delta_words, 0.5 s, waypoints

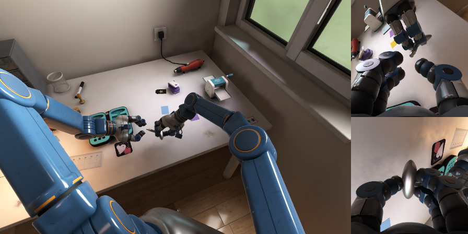R -60 686 477, -65 75 -10, -74 -66 -12, 15, tips 0 -20 115, 16 18 117, -15 18 117. L -154 641 464, 79 50 35, 7 50 -86, 16, tips 0 20 116, 15 -18 117, -15 -18 117. Camera 753, 0 77 64, 100 0 0

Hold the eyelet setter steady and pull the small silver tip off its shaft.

R right 0 close 15t500515491i499488493m500488493 L right 11 down 9 away 5 tipaway 19 cw 12 tipleft 2t500499500i500501500m500501500
